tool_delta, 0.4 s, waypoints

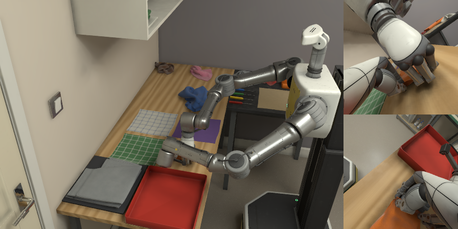R 99 1174 1449, 6 91 41, -14 41 -90, 1, tips 17 42 133, 26 58 136, 6 59 135, -11 61 132. L 17 1174 1460, 7 90 42, -14 43 -89, 0, tips 17 -43 135, 18 -58 136, 6 -55 135, -11 -52 132. Base. Camera 1195, 0 53 85, 100 0 0

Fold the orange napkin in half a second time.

R500500499500500500531t497485501i499518500m501516500r500513500 L499501500t504469486i503520492m500507496 B500499500
